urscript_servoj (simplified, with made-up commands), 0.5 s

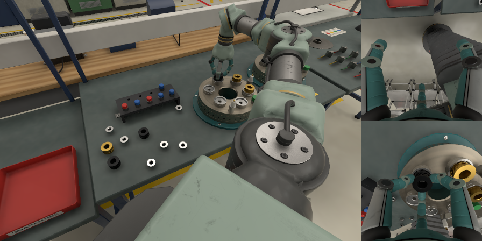R joints 87 83 -91 56 -120 104 -50, 349 -732 114, 0 0 -100, -98 18 0, 35, tips 0 -25 147, 23 14 147, -22 13 146. L joints 117 34 -78 117 -103 128 -47, 356 126 364, 0 0 -100, 0 -100 0, 142, tips 0 82 147, 71 -41 147, -71 -41 147. Torso joints 418. Base. Head -53 49. Camera 72 -66 583, 39 -53 -75, -80 -60 0
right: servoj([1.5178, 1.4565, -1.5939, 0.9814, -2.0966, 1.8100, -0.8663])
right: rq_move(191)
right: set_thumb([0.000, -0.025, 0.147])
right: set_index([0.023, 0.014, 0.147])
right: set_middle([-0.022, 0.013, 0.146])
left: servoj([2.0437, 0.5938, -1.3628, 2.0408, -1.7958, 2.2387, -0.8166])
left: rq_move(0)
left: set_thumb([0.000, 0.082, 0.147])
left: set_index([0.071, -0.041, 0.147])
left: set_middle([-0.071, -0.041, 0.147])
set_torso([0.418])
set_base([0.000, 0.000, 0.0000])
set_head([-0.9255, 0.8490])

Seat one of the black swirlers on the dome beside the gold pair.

right: servoj([1.4926, 1.4529, -1.5963, 0.9801, -2.0740, 1.7799, -0.8504])
right: rq_move(218)
right: set_thumb([0.000, -0.008, 0.140])
right: set_index([0.002, 0.000, 0.136])
right: set_middle([-0.002, 0.001, 0.136])
set_base([0.000, 0.000, -0.0002])
